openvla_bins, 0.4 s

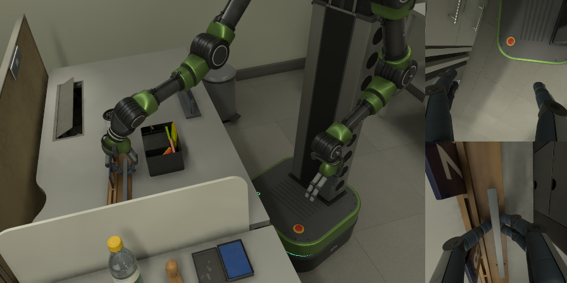R -296 95 1250, 9 75 65, 98 -17 6, 13, tips 0 -16 145, 12 14 147, -12 15 147. L 407 178 1366, -9 82 57, 80 -28 53, 126, tips 0 75 145, 12 -74 147, -12 -74 147. Base. Camera 1649, -5 -76 -65

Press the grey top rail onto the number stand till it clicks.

128 127 127 128 128 128 0 128 136 124 128 123 125 128 123 126 128 128 128 128 128 128 255 128 128 128 128 128 128 128 128 128 128 128 128
